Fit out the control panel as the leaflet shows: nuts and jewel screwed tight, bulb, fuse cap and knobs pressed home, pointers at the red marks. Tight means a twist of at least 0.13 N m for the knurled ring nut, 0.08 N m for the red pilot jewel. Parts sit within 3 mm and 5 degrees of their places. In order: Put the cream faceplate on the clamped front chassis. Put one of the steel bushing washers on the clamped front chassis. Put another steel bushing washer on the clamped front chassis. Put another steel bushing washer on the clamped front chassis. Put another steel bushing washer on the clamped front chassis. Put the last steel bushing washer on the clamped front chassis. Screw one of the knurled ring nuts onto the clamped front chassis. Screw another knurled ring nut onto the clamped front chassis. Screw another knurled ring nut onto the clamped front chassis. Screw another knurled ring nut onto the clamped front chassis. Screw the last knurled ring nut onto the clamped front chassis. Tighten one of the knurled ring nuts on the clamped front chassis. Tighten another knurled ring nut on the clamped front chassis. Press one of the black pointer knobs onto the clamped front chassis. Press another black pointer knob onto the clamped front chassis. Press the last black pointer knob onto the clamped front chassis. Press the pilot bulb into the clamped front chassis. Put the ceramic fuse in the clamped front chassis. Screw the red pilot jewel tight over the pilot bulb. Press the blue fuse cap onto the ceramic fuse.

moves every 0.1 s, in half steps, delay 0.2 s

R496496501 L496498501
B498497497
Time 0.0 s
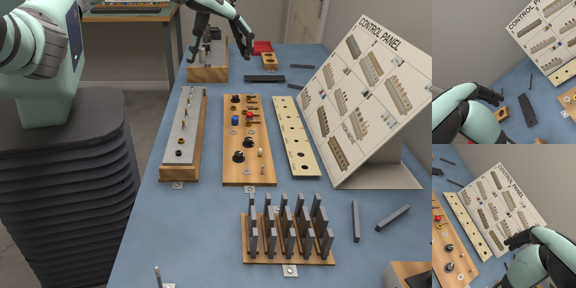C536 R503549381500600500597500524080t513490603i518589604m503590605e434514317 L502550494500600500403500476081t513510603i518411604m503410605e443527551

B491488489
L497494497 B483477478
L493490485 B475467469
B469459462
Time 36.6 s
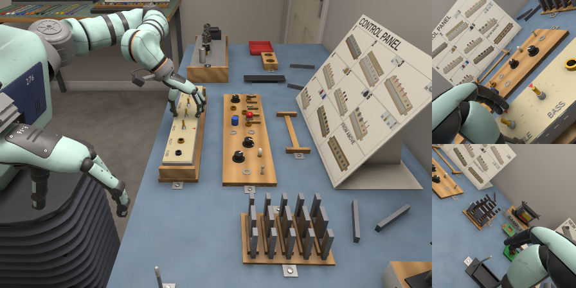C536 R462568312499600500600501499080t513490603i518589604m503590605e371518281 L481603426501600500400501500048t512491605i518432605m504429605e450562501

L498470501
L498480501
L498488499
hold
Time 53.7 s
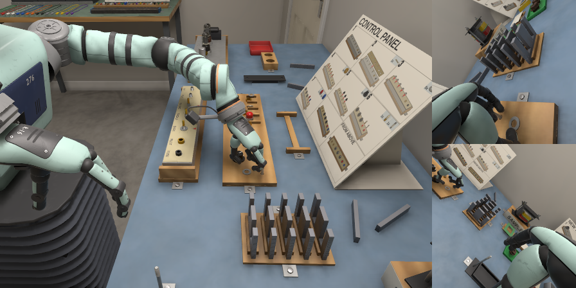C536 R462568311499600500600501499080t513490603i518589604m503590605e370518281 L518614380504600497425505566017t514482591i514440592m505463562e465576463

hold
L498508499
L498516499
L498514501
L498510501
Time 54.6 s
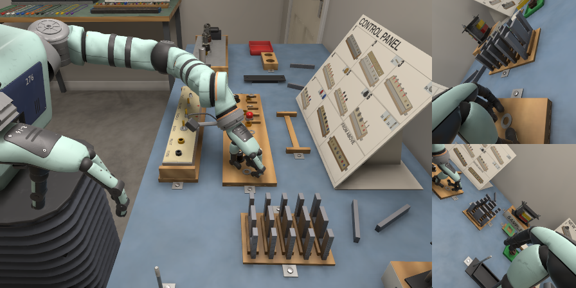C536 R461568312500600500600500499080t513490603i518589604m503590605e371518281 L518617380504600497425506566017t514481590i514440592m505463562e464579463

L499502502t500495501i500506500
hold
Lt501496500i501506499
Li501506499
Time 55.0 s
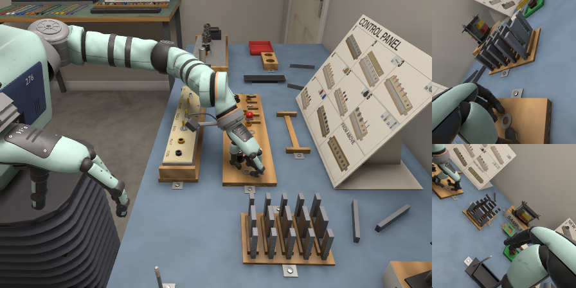C536 R461568311500600500600500499080t513490603i518589604m503590605e371518281 L518617380504600497425505566013t514479590i514444592m505463562e464578462

Lt501498500i501505500
Lt500498500i500505500
Lt500501501i499500500
Lt500499500i500502499
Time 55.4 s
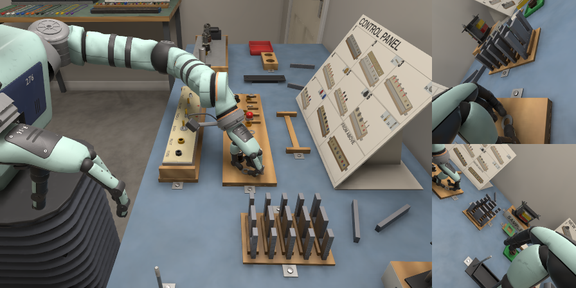C536 R462568311500600500600500499080t513490603i518589604m503590605e371518281 L518617380504600497425506566008t514477590i515449592m505463562e464579462

Lt501497499i501503498m500500497
hold
Li501505498
L498500501m500500497
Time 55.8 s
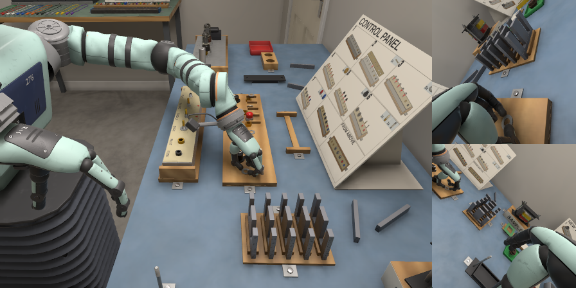C536 R461568311500600500600500499080t513490603i518589604m503590605e371518281 L518617380504600497425506566007t514476590i515449592m505463560e464579463

L498498501
L499496502
L498494501m500500497
L498490501
L498486501
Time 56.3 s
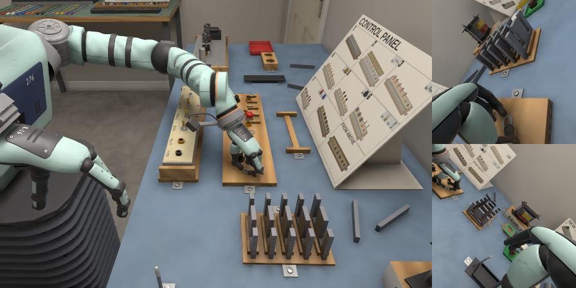C536 R462568311499600500600501499080t513490603i518589604m503590605e371518281 L518617380504600497425505566007t515476590i515449592m505463557e464578463

L498474501
L495460505
L484444518499504502500
L471434537501510502500
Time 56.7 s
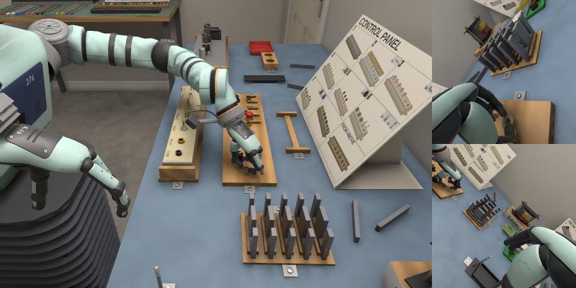C536 R462568311499600500600501499080t513490603i518589604m503590605e370518281 L518614380504600497425506566007t515476591i515449592m505463555e464577463

L451440561502514501500
L433454581501518502500
L423476596503524503500
L417492603503526503500
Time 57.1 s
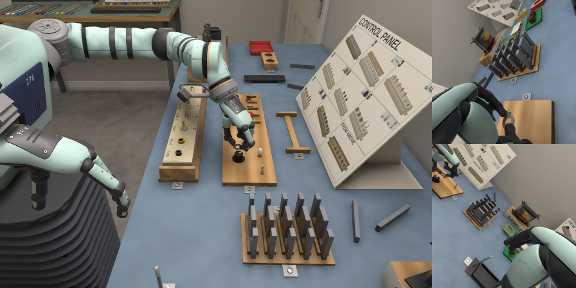C536 R462568311499600500600501499080t513490603i518589604m503590605e370518281 L512602387504600497430505571007t515476591i515449592m505463555e463571472

L415498602503526505500
L418498599505526505500t499497498
L427498587505522505500
L440500570503518505500
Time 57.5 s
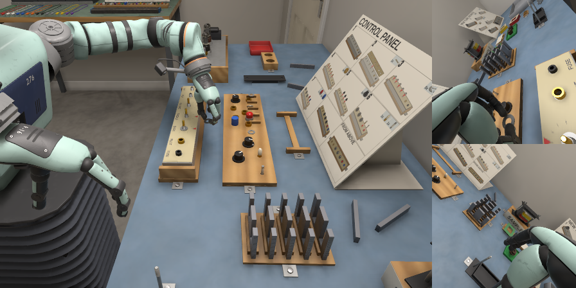C536 R462568312500600500600500499080t513490603i518589604m503590605e371518281 L494599409503600498444504583007t515476591i515449592m505463555e452569497

L460504547503512505500
L478506525503508503500
L491502510501504502500
hold
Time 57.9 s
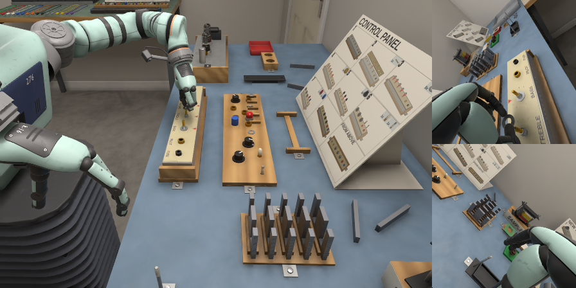C536 R461568312500600500600500499080t513490603i518589604m503590605e371518281 L481600425501600500455501589007t515476591i515449592m505463555e440567511

L498498501
hold
L498498501499500502500
L502498501494500513500
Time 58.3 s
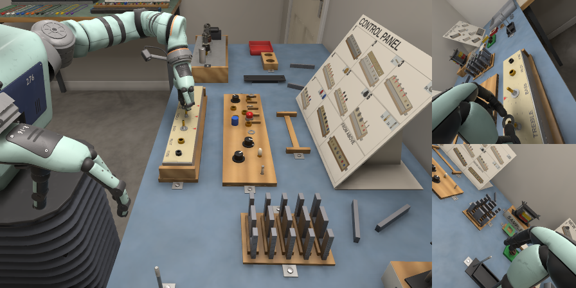C536 R462568312499600500600501499080t513490603i518589604m503590605e371518281 L481600426500600500457500590007t515476591i515449592m505463555e439567512

L504502499490500522500
L502512499492500514500
L500518500
L498518501
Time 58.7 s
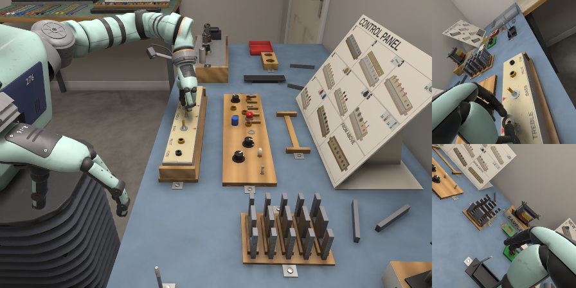C536 R462568312500600500600500499080t513490603i518589604m503590605e371518281 L481601426490599495457500590007t515476591i515449592m505463555e439568511

L498514501
L498514501
L498514499
L498508499
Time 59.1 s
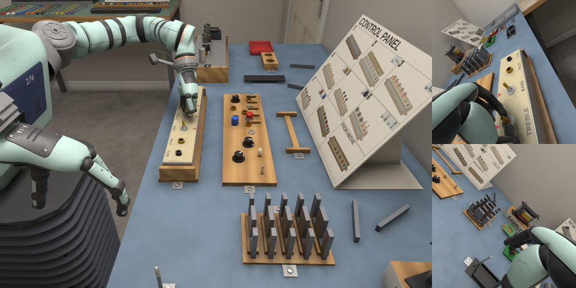C536 R462568312500600500600500499080t513490603i518589604m503590605e371518281 L481606426489599495457500590007t515476591i515449592m505463555e439571511

hold
hold
L497496503t499499499i500502499
Lt501500500i500501500
L497494503t500501500i500499500
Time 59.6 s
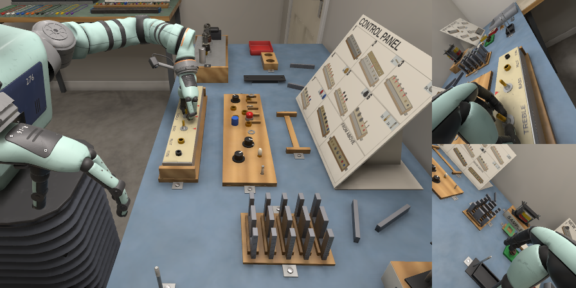C536 R462568312500600500600500499080t513490603i518589604m503590605e371518281 L481607426489599495457500590007t515476591i515449592m505463555e439572511

L499488504t500502500i500498500
L502476501500498500500t499503500i500498499
L511466499500494500500t499505500i499494499m500500502
L537464496501484496500t499505501i499493500m500500504
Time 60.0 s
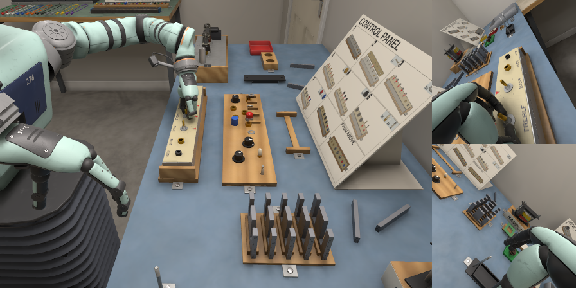C536 R462568312499600500600501499080t513490603i518589604m503590605e371518281 L481606426489599495457500590008t515476591i515448592m505463555e438571512

L567468492502474494500t500503500i499494500m500500505
L593480489502464492500t500501500m500500505
L610494486503458488500m500500504
L615506485504456487500
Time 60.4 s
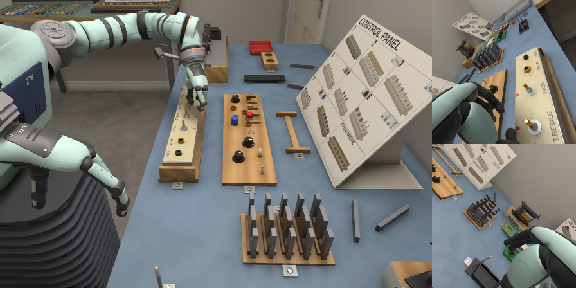C536 R461568312500600500600500499080t513490603i518589604m503590605e371518281 L490600425492599494446500584017t514482591i514441592m505463558e442568508

L610520488503456488500
L590540490503462488500
L564558493503472490500
L534556497502486494500
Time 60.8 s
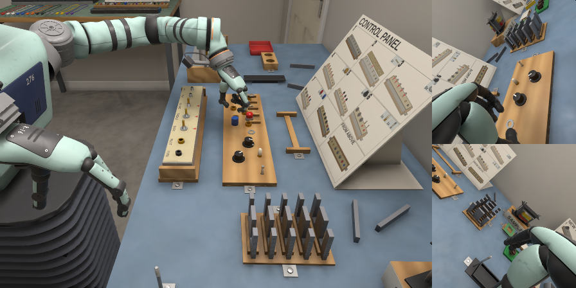C536 R462568312499600500600501499080t513490603i518589604m503590605e371518281 L515601422499600495422502563017t514482591i514440592m505463562e452569497

L511542499
L498524499501498496500
hold
L498498501
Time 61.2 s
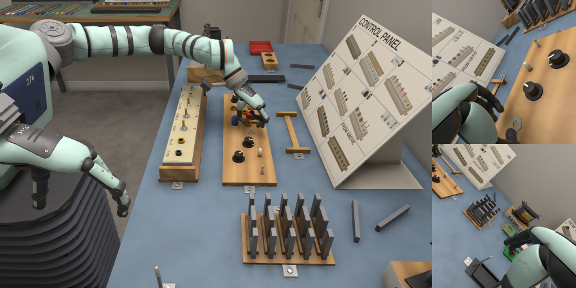C536 R462568312499600500600501499080t513490603i518589604m503590605e370518281 L525613421503600497415504553018t514482591i514440592m505463562e455575491

hold
L498500501
L498508499
L498516499
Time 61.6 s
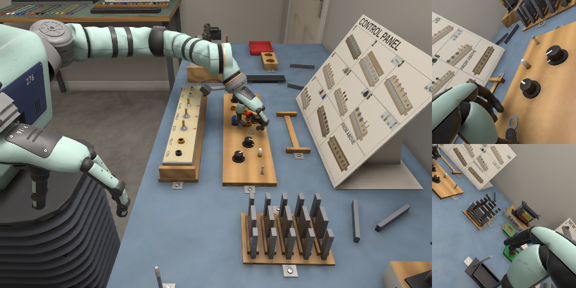C536 R462568312500600500600500499080t513490603i518589604m503590605e371518281 L525614421505600498415505552018t514482591i514440592m505463562e455576491

L498516499
L499510502
hold
hold
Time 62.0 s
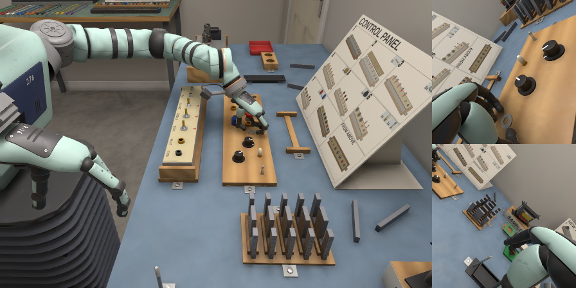C536 R462568312500600500600500499080t513490603i518589604m503590605e371518281 L524617421505600498415505552017t514481590i514440592m505463562e455577491

hold
L500502500498500499500t500496501i500505500
hold
L499502502i501505500
Li501505500
